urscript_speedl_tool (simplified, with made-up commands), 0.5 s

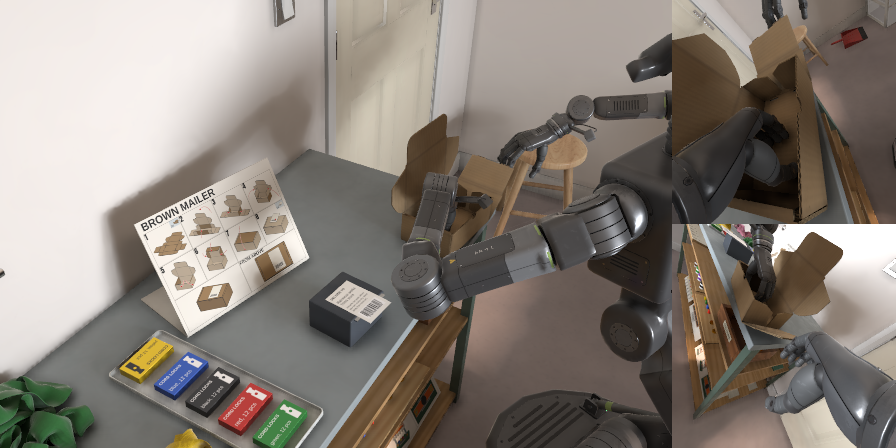R 497 990 1595, -27 96 -8, -93 -28 -23, 66, tips 15 4 125, 21 83 125, 4 86 125, -12 84 121, -28 92 108. L 272 1033 1377, 0 100 1, -26 1 -97, 41, tips 15 -19 124, 21 -75 126, 4 -75 125, -13 -76 121, -28 -78 109. Base. Camera 1831, 0 59 81, 100 0 0

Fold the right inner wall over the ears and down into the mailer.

right: speedl(in_tool([0.002, 0.106, -0.030, -0.24, 0.14, -0.44]), a=5)
right: rq_move(176)
right: set_thumb([0.002, 0.056, -0.005])
right: set_index([0.000, -0.028, -0.005])
right: set_middle([0.000, -0.018, -0.002])
right: set_ring([0.000, -0.002, 0.000])
right: set_little([0.000, -0.014, 0.001])
left: speedl(in_tool([-0.001, 0.000, 0.000, 0.00, 0.00, 0.00]), a=5)
left: rq_move(125)
left: set_thumb([0.000, 0.000, 0.000])
left: set_index([0.000, 0.000, 0.000])
left: set_middle([0.000, 0.000, 0.000])
left: set_ring([0.000, 0.000, 0.000])
left: set_little([0.000, 0.000, 0.000])
set_base([0.000, 0.000, 0.000])
